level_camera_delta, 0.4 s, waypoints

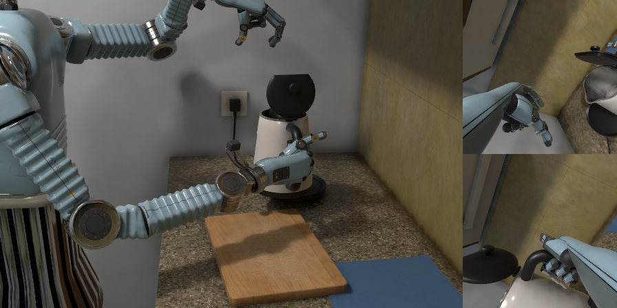R 163 408 1172, 5 -23 97, 100 -5 -6, 0, tips 56 137 65, 23 64 61, 6 65 54, -13 63 53, -31 73 66. L 63 210 1380, -3 93 38, -100 -1 -6, 69, tips 16 -46 128, 26 -132 127, 7 -132 127, -9 -63 72, -21 -60 63. Camera 635, 0 36 93, 100 0 0

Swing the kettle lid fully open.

R475497404502507501500t499500500i500502499m500502499r499501500l500500500 L499499500500500500499t500501500i500499500m500499499r500501499l501500500
